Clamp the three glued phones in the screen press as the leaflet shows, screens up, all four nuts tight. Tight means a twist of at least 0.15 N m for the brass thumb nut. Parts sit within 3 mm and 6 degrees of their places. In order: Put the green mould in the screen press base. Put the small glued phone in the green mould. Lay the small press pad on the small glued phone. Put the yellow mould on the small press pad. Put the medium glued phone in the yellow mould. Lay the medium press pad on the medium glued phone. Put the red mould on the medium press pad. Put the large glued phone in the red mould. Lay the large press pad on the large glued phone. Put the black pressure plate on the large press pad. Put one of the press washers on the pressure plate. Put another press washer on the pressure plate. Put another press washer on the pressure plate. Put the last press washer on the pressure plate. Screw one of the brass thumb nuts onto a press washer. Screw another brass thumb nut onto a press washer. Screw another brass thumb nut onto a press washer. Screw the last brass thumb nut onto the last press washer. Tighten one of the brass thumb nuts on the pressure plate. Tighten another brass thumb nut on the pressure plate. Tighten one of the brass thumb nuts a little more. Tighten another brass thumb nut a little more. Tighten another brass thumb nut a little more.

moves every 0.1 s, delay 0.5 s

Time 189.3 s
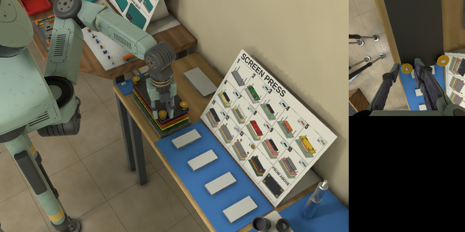C549 R489744464500600500591500542037e418679520

hold
hold
hold
hold
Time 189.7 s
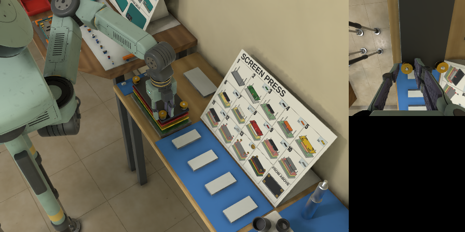C549 R489744464500600500588500547034e417679519

hold
R501500500500524500500
R501500500500547500500e507526510
R501500500500558500500
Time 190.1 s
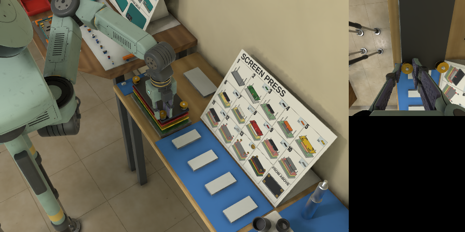C549 R489744464500600500588500547026e417679519

R501500500500558500500
R501500500500558500500
R500500500499558500500e509528506
R500500500499559500500e506518503
